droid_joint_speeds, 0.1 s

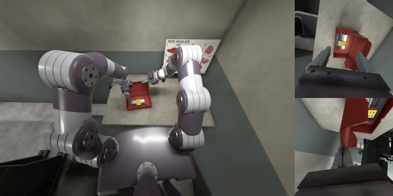R joints 4 38 18 97 -99 -50 8, 516 -62 255, 26 74 -62, -93 1 -38, 7. L joints -20 11 23 107 -6 30 -65, 415 63 286, 17 0 -99, 99 0 17, 80. Torso joints 800. Base. Camera -1 -23 862, 51 -7 -86, -14 -99 -1

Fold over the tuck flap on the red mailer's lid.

[0.03, -0.27, 0.50, 0.40, 1.30, -0.21, -2.04, 0.99, 0.00, -0.05, 0.05, -0.02, 0.00, 0.02, 0.00, 0.15, -0.004, 0.000, 0.000, 0.00]
